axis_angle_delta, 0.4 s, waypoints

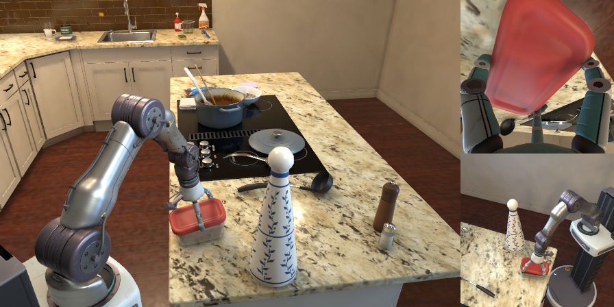R 478 72 86, 19 3 -98, 55 82 13, 119, tips 0 -70 122, 59 34 122, -58 34 122. Camera -187 -567 805, 69 53 -49, 60 -80 0

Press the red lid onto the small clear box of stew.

position: 1.0 0.0 -1.1; rotation: -0.12 0.98 -0.18 4.4; gripper: 10.9; thumb: 0.0 3.4 0.5; index: -3.0 -2.8 0.3; middle: 2.9 -2.7 0.3
